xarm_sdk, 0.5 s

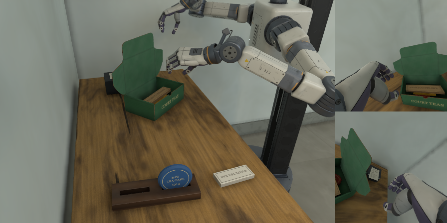R 540 -61 285, 17 0 -99, 99 -1 17, 38, tips 15 20 125, 21 73 126, 4 74 125, -12 74 122, -28 75 109. L 488 355 249, 38 -46 -80, -90 0 -43, 38, tips 15 -20 125, 21 -73 125, 4 -74 125, -13 -74 121, -27 -76 109. Base. Camera 496 1271 607, 3 -86 -51, -100 -4 0
right.set_servo_cartesian([540.0, -61.3, 285.4, 170.4, -0.2, 89.7])
right.set_gripper_position(339)
right.move_thumb(15.2, 20.1, 124.5)
right.move_index(20.9, 73.2, 125.5)
right.move_middle(4.1, 73.7, 125.2)
right.move_ring(-12.4, 73.9, 121.8)
right.move_little(-27.6, 75.5, 109.4)
left.set_servo_cartesian([488.4, 355.2, 248.7, -151.9, -24.2, -102.5])
left.set_gripper_position(339)
left.move_thumb(15.1, -20.1, 124.6)
left.move_index(20.8, -73.1, 125.3)
left.move_middle(3.8, -73.7, 125.4)
left.move_ring(-12.9, -74.4, 121.4)
left.move_little(-27.2, -76.4, 109.4)
base.move(0.0, 0.0, 0.0)

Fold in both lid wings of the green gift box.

right.set_servo_cartesian([538.4, -61.1, 286.4, 170.3, -0.2, 89.7])
right.set_gripper_position(336)
right.move_thumb(15.4, 20.1, 124.6)
right.move_index(20.9, 73.2, 125.6)
right.move_middle(4.1, 73.3, 125.4)
right.move_ring(-12.5, 73.8, 121.8)
left.set_servo_cartesian([487.3, 355.5, 249.1, -151.9, -24.2, -102.6])
left.set_gripper_position(340)
left.move_thumb(15.1, -20.0, 124.6)
left.move_index(20.8, -73.5, 125.4)
left.move_middle(3.8, -73.6, 125.4)
left.move_ring(-12.9, -74.2, 121.3)
left.move_little(-27.1, -76.2, 109.4)
base.move(18.7, -62.2, 5.6)
